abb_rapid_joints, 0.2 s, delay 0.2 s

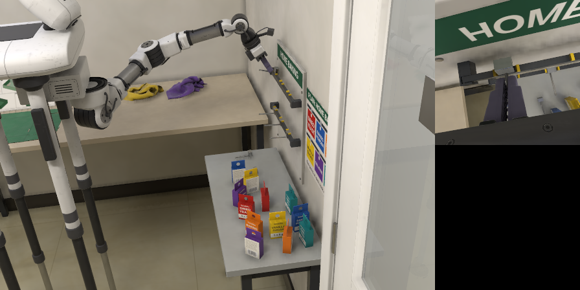R joints -57 105 83 64 -97 -73 172, 920 253 430, 50 -1 -86, -1 -100 0, 4. Torso joints 677. Base. Camera 505 -1521 1093, 9 87 -48, 99 -14 -7
MoveAbsJ [-57.3,105.3,83.1,63.6,-97.1,-72.8,172.0], vmax, fine, tool0;
g_MoveTo 3.7;
Set_torso [677.3];
Set_base [0.0,0.0,0.0];

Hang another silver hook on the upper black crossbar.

MoveAbsJ [-59.8,104.5,82.7,67.9,-95.7,-70.1,170.2], vmax, fine, tool0;
g_MoveTo 0.0;
